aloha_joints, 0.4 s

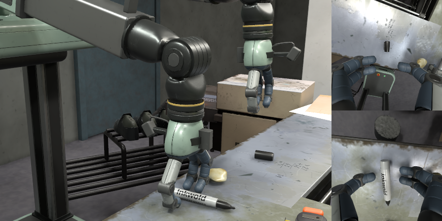R joints -1 76 253 0 -76 -98, 702 -160 -1, 0 0 -100, -15 99 0, 46, tips 0 -31 129, 12 33 130, -12 33 130. L joints -7 85 228 0 -80 111, 711 90 107, 8 -1 -100, 24 -97 3, 42, tips 0 31 129, 12 -29 130, -12 -29 130. Torso joints 661. Camera 1060 -667 327, -60 76 -26, 78 62 0
[-0.120, 1.478, 0.228, 0.000, -1.394, 1.933, 0.34, 0.000, 0.031, 0.129, 0.012, -0.029, 0.130, -0.012, -0.029, 0.130, -0.014, 1.320, 0.253, 0.004, -1.320, -1.706, 0.37, 0.000, -0.031, 0.129, 0.012, 0.033, 0.130, -0.012, 0.033, 0.130, 0.661]

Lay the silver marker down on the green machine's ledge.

[-0.124, 1.509, 0.214, -0.001, -1.426, 1.937, 0.34, 0.000, 0.031, 0.129, 0.012, -0.029, 0.130, -0.012, -0.029, 0.130, -0.014, 1.398, 0.239, 0.003, -1.399, -1.705, 0.14, 0.000, -0.020, 0.127, 0.012, 0.021, 0.127, -0.012, 0.021, 0.127, 0.662]
